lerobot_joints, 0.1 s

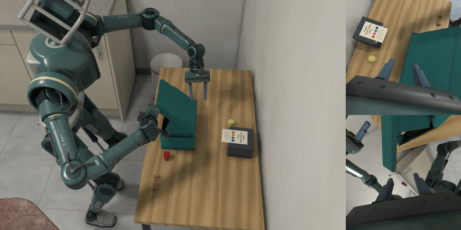R joints 51 60 -55 110 128 -64 49, 384 -113 248, -16 88 -45, -37 -48 -80, 54. L joints 88 24 -95 68 110 -60 -49, 587 37 196, 9 -49 -86, -100 -6 -7, 50. Torso joints 423. Base. Camera 605 -1126 1346, -8 67 -74, 100 9 -3
{"right_j1.pos": 50.6, "right_j2.pos": 59.9, "right_j3.pos": -55.4, "right_j4.pos": 110.5, "right_j5.pos": 128.3, "right_j6.pos": -63.5, "right_j7.pos": 48.6, "right_grip.pos": 49, "left_j1.pos": 87.9, "left_j2.pos": 23.8, "left_j3.pos": -94.5, "left_j4.pos": 68.3, "left_j5.pos": 109.6, "left_j6.pos": -60.2, "left_j7.pos": -49.3, "left_grip.pos": 46, "t1.pos": 423.0, "forward.pos": 0.0, "left.pos": 0.0, "turn_left.pos": 0.0}

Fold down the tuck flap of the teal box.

{"right_j1.pos": 46.1, "right_j2.pos": 59.9, "right_j3.pos": -53.0, "right_j4.pos": 105.5, "right_j5.pos": 136.8, "right_j6.pos": -64.3, "right_j7.pos": 44.6, "right_grip.pos": 49, "left_j1.pos": 87.8, "left_j2.pos": 23.3, "left_j3.pos": -94.4, "left_j4.pos": 67.6, "left_j5.pos": 109.7, "left_j6.pos": -60.5, "left_j7.pos": -50.0, "left_grip.pos": 46, "t1.pos": 423.0, "forward.pos": 0.2, "left.pos": 0.3, "turn_left.pos": 0.0}
